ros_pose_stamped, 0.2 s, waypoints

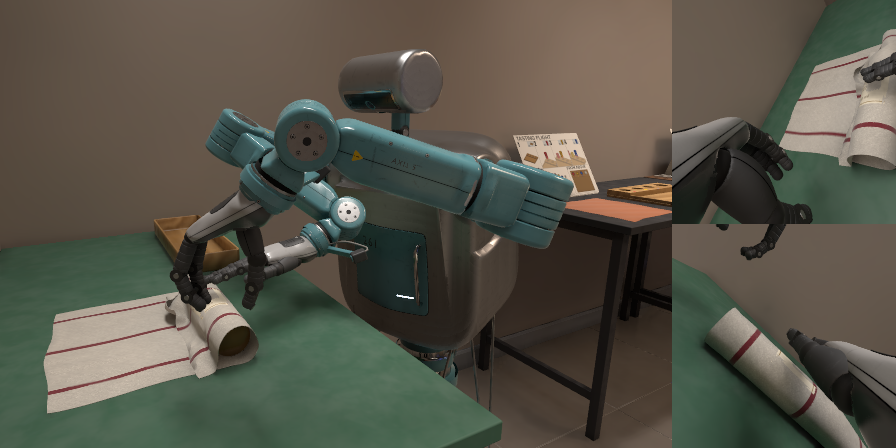R 490 -21 33, 42 -13 -90, 86 -27 44, 28, tips 55 104 74, 27 143 97, 4 150 106. L 656 138 143, 0 0 -100, -61 79 0, 41, tips 15 -19 124, 21 -75 125, 4 -74 125. Base. Camera 949 609 365, -70 -68 -24, -70 72 0
right_pose: {position: {x: 0.4895, y: -0.0211, z: 0.0331}, orientation: {x: 0.785, y: 0.577, z: 0.133, w: 0.183}}
right_gripper: {position: 0.0279}
right_thumb: {thumb_x: 0.0555, thumb_y: 0.1040, thumb_z: 0.0741}
right_index: {index_x: 0.0266, index_y: 0.1434, index_z: 0.0970}
right_middle: {middle_x: 0.0045, middle_y: 0.1502, middle_z: 0.1061}
left_pose: {position: {x: 0.6564, y: 0.1384, z: 0.1426}, orientation: {x: -0.320, y: 0.947, z: -0.002, w: 0.002}}
left_gripper: {position: 0.0406}
left_thumb: {thumb_x: 0.0153, thumb_y: -0.0190, thumb_z: 0.1243}
left_index: {index_x: 0.0214, index_y: -0.0748, index_z: 0.1253}
left_middle: {middle_x: 0.0037, middle_y: -0.0744, middle_z: 0.1253}
base: {forward: 0.0000, left: 0.0000, turn_left: 0.000}

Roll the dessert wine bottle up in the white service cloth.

right_pose: {position: {x: 0.4916, y: -0.0232, z: 0.0101}, orientation: {x: 0.784, y: 0.578, z: 0.133, w: 0.182}}
right_gripper: {position: 0.0268}
right_thumb: {thumb_x: 0.0561, thumb_y: 0.1040, thumb_z: 0.0735}
right_index: {index_x: 0.0266, index_y: 0.1432, index_z: 0.0968}
right_middle: {middle_x: 0.0045, middle_y: 0.1532, middle_z: 0.1021}
left_pose: {position: {x: 0.6565, y: 0.1383, z: 0.1425}, orientation: {x: -0.320, y: 0.947, z: -0.002, w: 0.002}}
left_gripper: {position: 0.0401}
left_thumb: {thumb_x: 0.0152, thumb_y: -0.0193, thumb_z: 0.1242}
left_index: {index_x: 0.0210, index_y: -0.0755, index_z: 0.1248}
left_middle: {middle_x: 0.0036, middle_y: -0.0741, middle_z: 0.1249}
base: {forward: 0.0000, left: 0.0001, turn_left: 0.000}
